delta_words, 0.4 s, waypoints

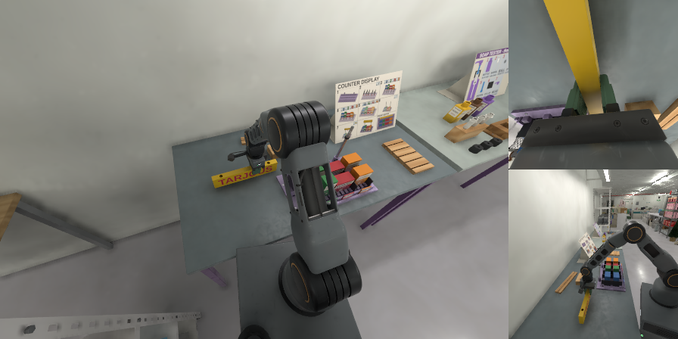R 4 653 508, 0 100 0, -34 0 94, 24. Base. Camera 709, 0 79 61, 100 0 0

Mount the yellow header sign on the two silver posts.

R right 84 up 88 away 78 tipaway 0 close 8 B500500500
